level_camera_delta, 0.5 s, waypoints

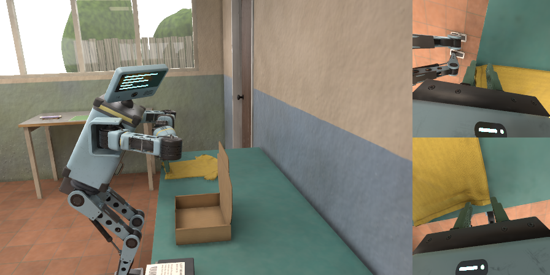R -239 634 1642, 14 99 1, 9 0 -100, 44. L -298 650 1889, -4 100 7, 99 3 10, 24. Base. Camera 693, -1 27 96, 100 3 0

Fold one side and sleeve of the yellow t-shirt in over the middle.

R504492501500500500504 L505488501498501499506 B500500500
